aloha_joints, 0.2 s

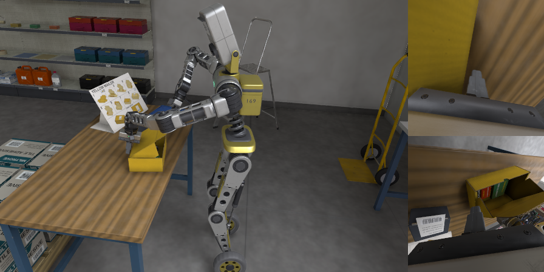R joints 106 59 -132 140 39 -41 96, 359 -131 964, 42 40 -81, -19 92 36, 0. L joints 71 8 -92 56 67 -69 -37, 568 46 852, 21 0 -98, 98 0 21, 0. Torso joints 472. Base. Camera 202 1471 1723, -3 -88 -48, -100 2 3
[1.242, 0.148, -1.601, 0.985, 1.168, -1.196, -0.644, 0.00, 1.844, 1.025, -2.306, 2.438, 0.688, -0.716, 1.684, 0.00, 0.472, 0.000, 0.000, 0.000]

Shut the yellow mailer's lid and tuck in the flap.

[1.240, 0.149, -1.603, 0.987, 1.165, -1.193, -0.642, 0.00, 1.999, 0.980, -2.349, 2.369, 1.206, -0.636, 1.422, 0.00, 0.473, 0.000, 0.000, 0.000]
